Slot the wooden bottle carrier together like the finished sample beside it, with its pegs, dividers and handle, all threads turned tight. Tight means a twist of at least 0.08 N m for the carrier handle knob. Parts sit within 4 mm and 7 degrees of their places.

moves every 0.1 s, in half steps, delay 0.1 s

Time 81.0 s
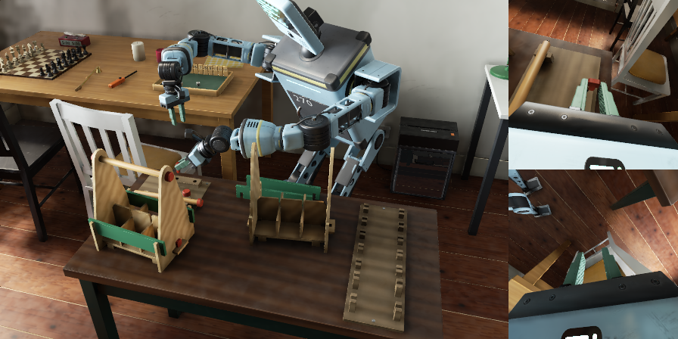C533 R418722683506600494428500431032e434671761 L425729616424561522529501596021e543689594

R502484500 L557442560502506500500e537438470
L559446562500508500500e538444474
L561450563500508500500
L563448563502510498500
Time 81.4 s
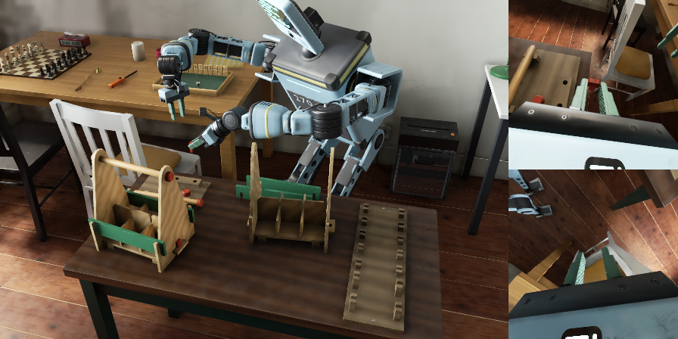C533 R418718683506600494428500431032e435669760 L438716629425561526534501594021e550675587

L565448561502510498500
L560454555500510500500
L550462545500510500500
L527478525e512480498
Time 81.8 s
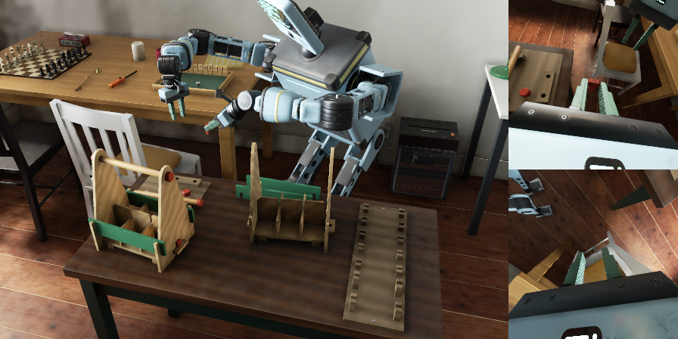C533 R418718683506600494428500431032e435669760 L452705642427561531540501592021e557666584

L508494509
L500500502
hold
R500500500
